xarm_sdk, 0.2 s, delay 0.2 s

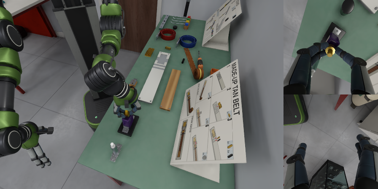R 635 -246 906, 0 0 -100, 100 0 0, 126, tips 0 -75 146, 12 74 147, -12 74 147. L 635 112 970, -1 -5 -100, 20 98 -5, 15, tips 0 18 144, 12 -14 145, -12 -15 146. Base. Camera 957 72 1507, -58 20 -79, 33 94 -1
right.set_servo_cartesian([635.1, -245.8, 905.9, -179.9, 0.0, 90.0])
right.set_gripper_position(850)
right.move_thumb(0.0, -74.8, 145.6)
right.move_index(11.5, 73.6, 146.7)
right.move_middle(-11.5, 73.6, 146.7)
left.set_servo_cartesian([635.1, 111.8, 970.3, -176.9, 0.3, 168.3])
left.set_gripper_position(101)
left.move_thumb(0.0, 17.6, 143.6)
left.move_index(11.5, -13.7, 145.3)
left.move_middle(-11.5, -15.1, 145.7)
base.move(0.0, 0.0, 0.0)

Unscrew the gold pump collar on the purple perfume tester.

right.set_servo_cartesian([635.1, -245.7, 905.8, -179.8, -0.1, 90.0])
left.set_servo_cartesian([635.3, 113.1, 971.3, -177.8, 0.0, 187.9])
left.set_gripper_position(132)
left.move_thumb(0.0, 20.6, 143.9)
left.move_index(11.5, -16.5, 145.5)
left.move_middle(-11.5, -18.0, 146.0)
base.move(0.0, 0.1, 0.0)
